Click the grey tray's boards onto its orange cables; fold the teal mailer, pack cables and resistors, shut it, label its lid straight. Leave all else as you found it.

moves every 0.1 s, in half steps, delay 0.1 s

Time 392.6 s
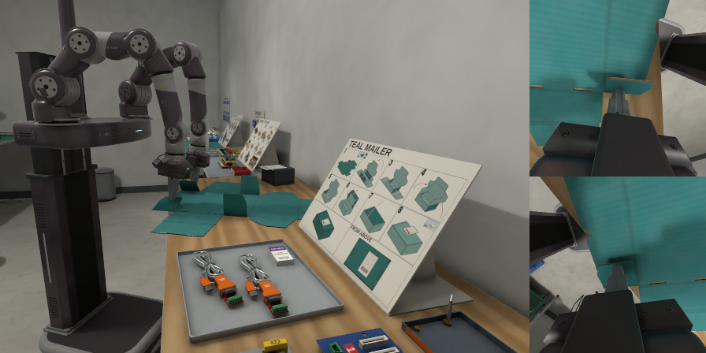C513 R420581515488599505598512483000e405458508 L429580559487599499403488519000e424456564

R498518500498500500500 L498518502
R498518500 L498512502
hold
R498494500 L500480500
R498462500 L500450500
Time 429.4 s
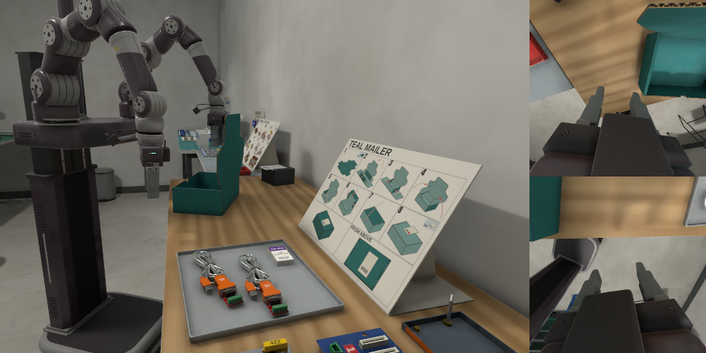C513 R424559453497600502546503411064e391444470 L450541579500600499475500403048e409428585

R458532387498456498500
R456534389498456498500
R456536391498456498500
R458536389498456498500
R460536391498456500500 L498498502
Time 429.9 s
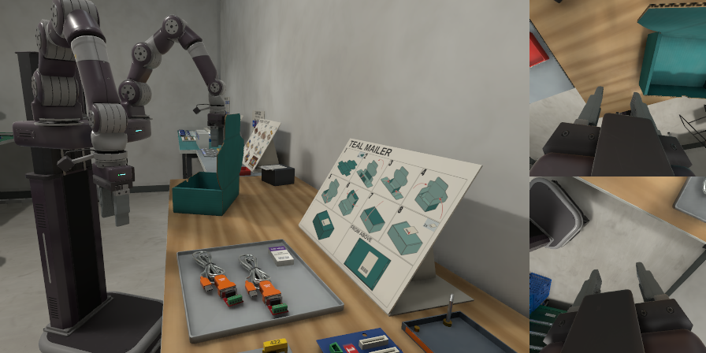C513 R413568423499600501578501437064e385453451 L450541579500600500475500403051e409428585

R465532407498462500500
R471524428498472498500
R483512461498484498500
hold
hold
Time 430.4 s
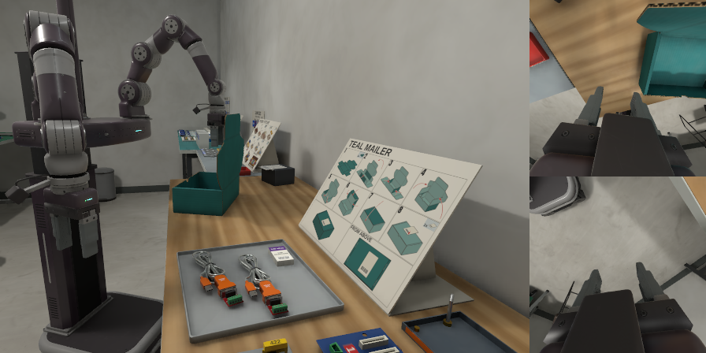C513 R405575402500600501593500463064e379464439 L450541579500600500475500403051e409428585

R500498502
hold
hold
R498498502
R496498504 L498498504
